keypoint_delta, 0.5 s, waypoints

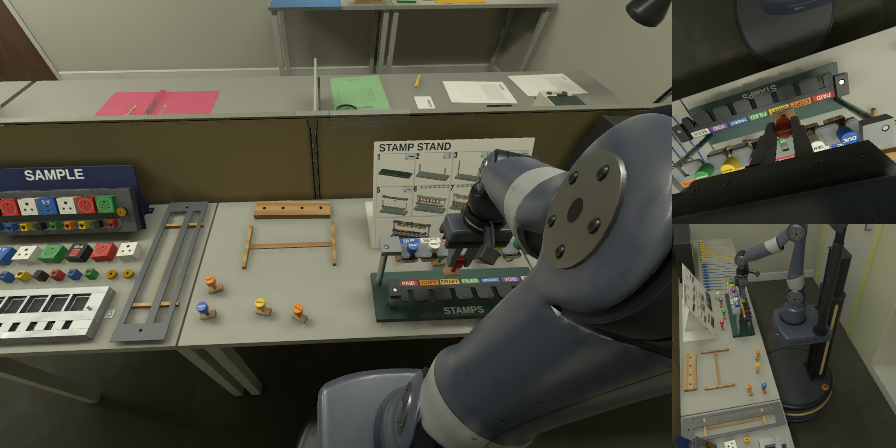R 251 517 338, -1 100 0, -100 -1 -4, 22. Head -3 50. Camera 717, 0 77 64, 100 0 0

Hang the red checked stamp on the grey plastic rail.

R512501513481500500525501501 E499500
